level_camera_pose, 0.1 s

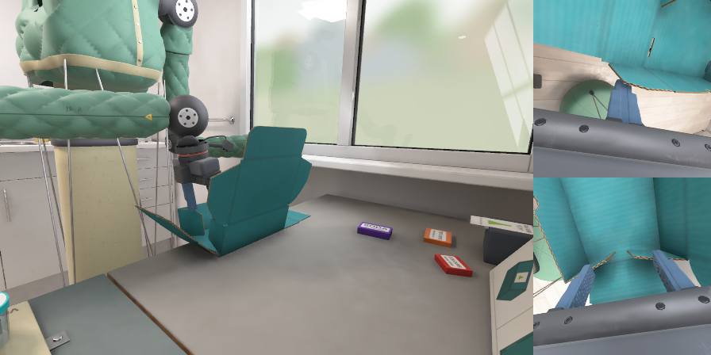R -140 176 571, 12 98 13, 76 -1 -64, 81. L -42 224 846, -13 87 -48, -57 -47 -68, 0. Base. Camera 1004, 0 17 99, 100 -2 0
R465544393512598513576499436081 L489556462487587452443453432000 B500500500

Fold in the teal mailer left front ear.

R464547393511599513576500435083 L493555459485587454442454432000
